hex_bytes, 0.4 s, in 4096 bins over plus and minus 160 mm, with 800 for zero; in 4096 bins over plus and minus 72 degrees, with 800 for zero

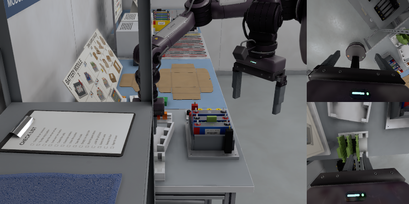R -27 656 1160, 0 100 0, 100 0 -2, 28. L 247 392 835, 0 100 0, -62 0 78, 110. Base. Camera 829, -1 42 91, 100 2 0

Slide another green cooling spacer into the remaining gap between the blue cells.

7F87FF95F7FF80C811BF57FC7FF7FE800800800000800800800
